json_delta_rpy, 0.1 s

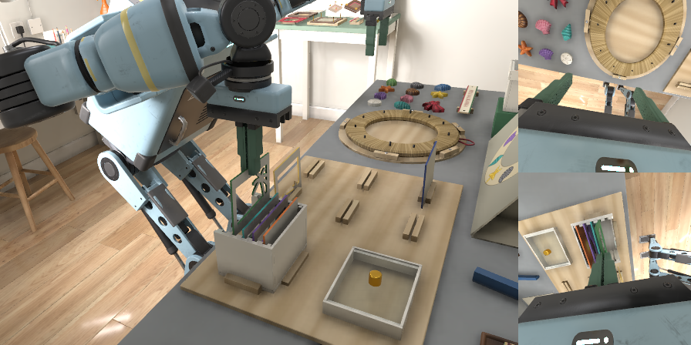R 468 -414 179, 0 -6 -100, -100 0 0, 2. L 469 250 211, 0 0 -100, 0 -100 0, 110. Base. Camera 764 -897 474, -44 76 -48, 88 48 -5

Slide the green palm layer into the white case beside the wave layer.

{"right": {"position": {"x": -0.2, "y": -1.6, "z": -11.7}, "rotation": {"roll": 1.3, "pitch": 0.1, "yaw": -0.5}, "grip": 0.00}}
